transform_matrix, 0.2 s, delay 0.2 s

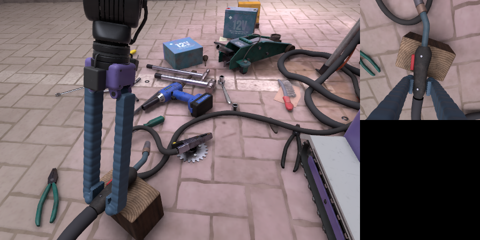R -30 782 166, -35 15 -92, -33 -94 -3, 34. Camera -284 554 630, 75 12 -65, 13 -99 -4
matrix: 0.876 -0.330 -0.352 -0.030 -0.294 -0.943 0.154 0.782 -0.383 -0.031 -0.923 0.166; gripper: 0.034

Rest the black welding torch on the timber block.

matrix: 0.872 -0.329 -0.362 -0.030 -0.292 -0.944 0.154 0.780 -0.392 -0.029 -0.919 0.150; gripper: 0.028
